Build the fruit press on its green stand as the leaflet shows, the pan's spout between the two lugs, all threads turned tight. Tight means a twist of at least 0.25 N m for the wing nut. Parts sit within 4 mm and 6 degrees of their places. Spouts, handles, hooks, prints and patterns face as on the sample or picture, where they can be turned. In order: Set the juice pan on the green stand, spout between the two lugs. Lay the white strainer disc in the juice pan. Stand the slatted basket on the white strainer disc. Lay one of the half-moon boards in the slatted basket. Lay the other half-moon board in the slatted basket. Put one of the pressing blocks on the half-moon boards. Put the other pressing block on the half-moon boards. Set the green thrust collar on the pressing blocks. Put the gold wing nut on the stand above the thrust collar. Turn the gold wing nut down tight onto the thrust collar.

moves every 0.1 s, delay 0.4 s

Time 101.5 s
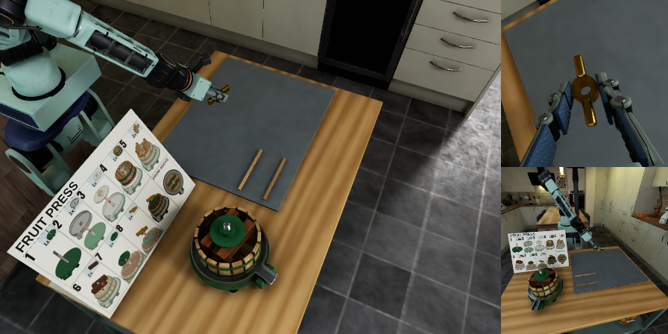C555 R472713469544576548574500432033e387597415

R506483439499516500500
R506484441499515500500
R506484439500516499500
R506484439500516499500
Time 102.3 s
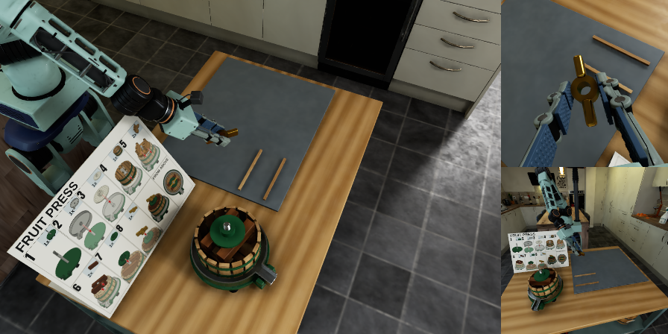C555 R478699415561576523534501406033e371588416

R506487438499516500500e507506494
R505488440500515499500e510508495
R505490442499514499500e512510494
R504494448499512500500
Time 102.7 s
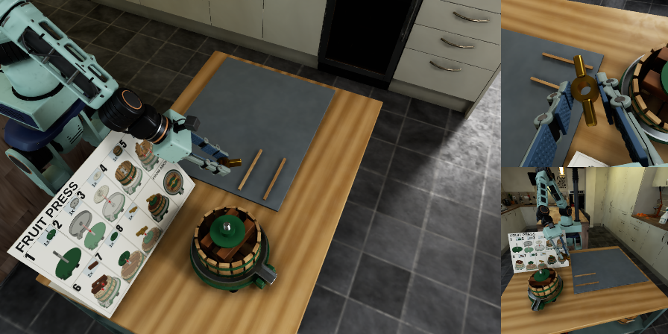C555 R480692388564576508511501401033e372588417

R503501462499508500500
R502505477
R501504490
hold
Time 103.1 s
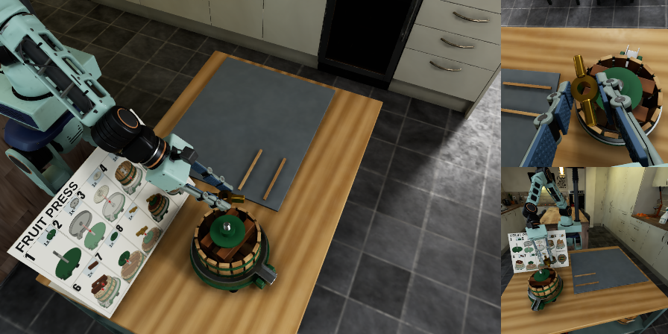C555 R482688362565576494490501401033e376591415

hold
hold
hold
hold
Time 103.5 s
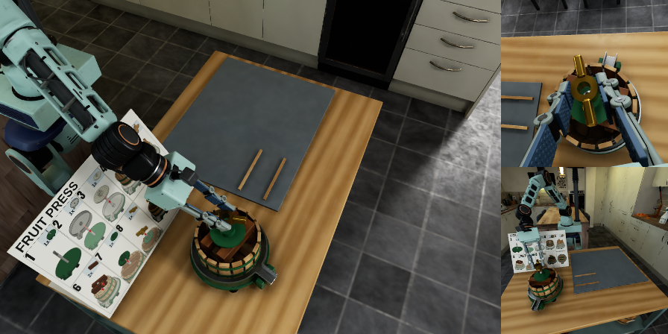C555 R483690353564576491485500401033e380596411

R500501501
R500503501
R500505501500500499500
R500505500
R500505500
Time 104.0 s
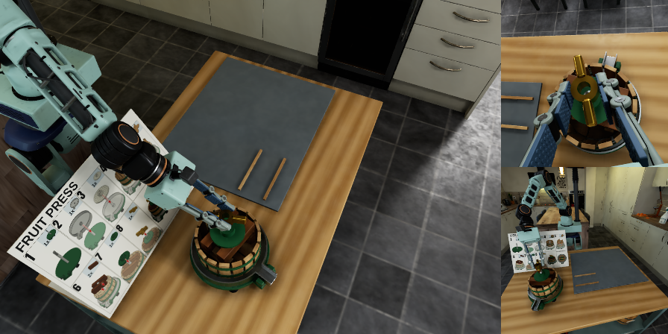C555 R483690353564576490485500401033e380595411

R499505501
R499505501
R499505500
R500505500
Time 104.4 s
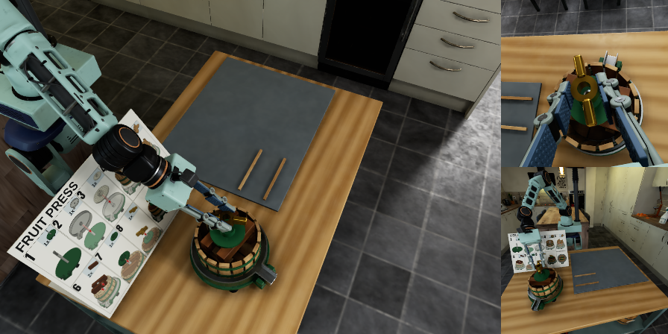C555 R483692354565575490485500401033e379596410

R500505500
R500506501
R500499501
hold
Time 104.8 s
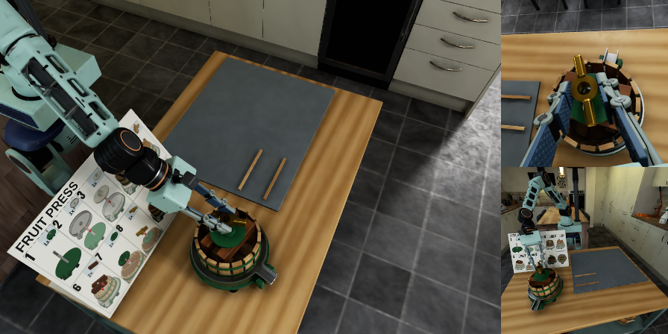C555 R483695354565576491485500401033e380597409

hold
hold
hold
hold
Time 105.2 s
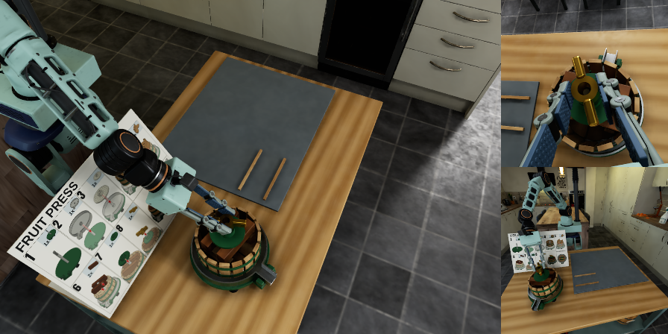C555 R483695353565575490485500401033e379597409

R500500501500500500512
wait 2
R500500500
R500497499
R500490500
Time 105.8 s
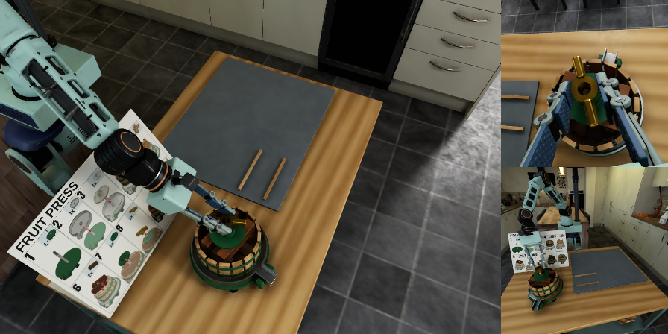C555 R483695353565576490485500401034e380597409

R500484498
R501483495
R503486491500500500460
R504493484500500500460
